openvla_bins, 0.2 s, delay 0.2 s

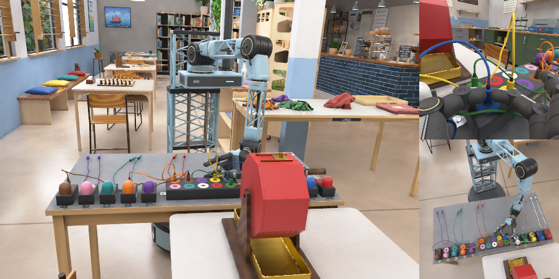R 75 145 1347, -45 39 -80, -89 -17 42, 5, tips 0 -17 157, 30 95 176, 0 11 160, -30 95 176. Base. Camera 614, 4 -95 -31

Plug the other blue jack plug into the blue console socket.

128 128 128 128 128 128 0 128 131 126 128 128 128 128 125 123 128 128 128 128 128 128
